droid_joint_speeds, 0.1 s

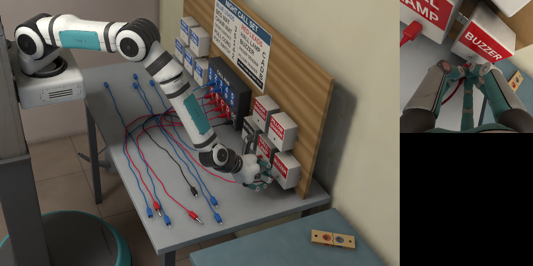R joints 48 71 76 -76 -37 149, 664 -447 64, 81 -2 -59, -21 -94 -26, 5, tips 0 -9 142, 7 -2 141, 5 7 142, -4 13 144, -11 -11 144. Torso joints 791. Base. Camera -97 -1507 1201, 34 72 -60, 92 -40 5

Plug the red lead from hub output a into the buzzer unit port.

[-0.01, 0.00, -0.02, -0.01, 0.01, 0.03, 0.87, 0.000, 0.000, 0.000, 0.000, 0.000, 0.000, 0.000, 0.000, 0.000, 0.000, 0.000, 0.000, 0.000, 0.000, 0.000, 0.000, 0.000, 0.000, 0.00]
